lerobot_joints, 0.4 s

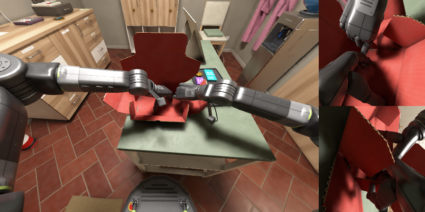R joints 86 53 -81 117 57 -39 -29, 553 -111 43, 71 -2 -71, 3 100 0, 0, tips 16 38 106, 20 51 107, 7 46 63, -10 43 56, -22 42 51. L joints 111 27 -108 104 71 -42 41, 513 -18 16, 2 -2 -100, -66 75 -2, 92, tips 13 7 124, 21 -100 126, 4 -101 125, -12 -101 121, -28 -100 105. Torso joints 170. Base. Head 0 41. Camera 166 0 443, 62 0 -78, 1 -100 0
{"right_j1.pos": 86.0, "right_j2.pos": 53.0, "right_j3.pos": -81.4, "right_j4.pos": 117.1, "right_j5.pos": 56.8, "right_j6.pos": -39.5, "right_j7.pos": -29.1, "right_grip.pos": 0, "right_thumb_x.pos": 16.5, "right_thumb_y.pos": 37.5, "right_thumb_z.pos": 106.4, "right_index_x.pos": 19.9, "right_index_y.pos": 51.5, "right_index_z.pos": 106.9, "right_middle_x.pos": 6.7, "right_middle_y.pos": 45.5, "right_middle_z.pos": 62.5, "right_ring_x.pos": -10.1, "right_ring_y.pos": 42.7, "right_ring_z.pos": 55.9, "right_little_x.pos": -21.8, "right_little_y.pos": 41.8, "right_little_z.pos": 51.1, "left_j1.pos": 110.8, "left_j2.pos": 26.6, "left_j3.pos": -108.2, "left_j4.pos": 104.4, "left_j5.pos": 70.8, "left_j6.pos": -42.2, "left_j7.pos": 40.5, "left_grip.pos": 96, "left_thumb_x.pos": 13.4, "left_thumb_y.pos": 7.2, "left_thumb_z.pos": 124.0, "left_index_x.pos": 21.1, "left_index_y.pos": -99.7, "left_index_z.pos": 125.5, "left_middle_x.pos": 4.2, "left_middle_y.pos": -101.0, "left_middle_z.pos": 125.3, "left_ring_x.pos": -12.2, "left_ring_y.pos": -100.5, "left_ring_z.pos": 121.5, "left_little_x.pos": -28.3, "left_little_y.pos": -100.0, "left_little_z.pos": 104.6, "t1.pos": 169.5, "forward.pos": 0.0, "left.pos": 0.0, "turn_left.pos": 0.0, "pan.pos": 0.3, "tilt.pos": 41.0}

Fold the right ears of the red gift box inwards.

{"right_j1.pos": 85.2, "right_j2.pos": 53.1, "right_j3.pos": -81.4, "right_j4.pos": 118.1, "right_j5.pos": 54.3, "right_j6.pos": -40.0, "right_j7.pos": -27.6, "right_grip.pos": 0, "right_thumb_x.pos": 18.8, "right_thumb_y.pos": 46.8, "right_thumb_z.pos": 101.9, "right_index_x.pos": 21.4, "right_index_y.pos": 41.1, "right_index_z.pos": 99.1, "right_middle_x.pos": 6.6, "right_middle_y.pos": 45.5, "right_middle_z.pos": 62.6, "right_ring_x.pos": -10.2, "right_ring_y.pos": 42.6, "right_ring_z.pos": 55.7, "right_little_x.pos": -21.2, "right_little_y.pos": 41.0, "right_little_z.pos": 51.8, "left_j1.pos": 110.1, "left_j2.pos": 26.2, "left_j3.pos": -109.0, "left_j4.pos": 103.8, "left_j5.pos": 70.9, "left_j6.pos": -42.8, "left_j7.pos": 40.9, "left_grip.pos": 80, "left_thumb_x.pos": 18.7, "left_thumb_y.pos": 2.3, "left_thumb_z.pos": 125.1, "left_index_x.pos": 21.4, "left_index_y.pos": -100.0, "left_index_z.pos": 125.8, "left_middle_x.pos": 1.2, "left_middle_y.pos": -99.3, "left_middle_z.pos": 126.5, "left_ring_x.pos": -12.3, "left_ring_y.pos": -101.3, "left_ring_z.pos": 121.7, "left_little_x.pos": -28.2, "left_little_y.pos": -100.3, "left_little_z.pos": 105.0, "t1.pos": 168.7, "forward.pos": 0.0, "left.pos": -0.1, "turn_left.pos": 0.0, "pan.pos": 0.2, "tilt.pos": 41.1}
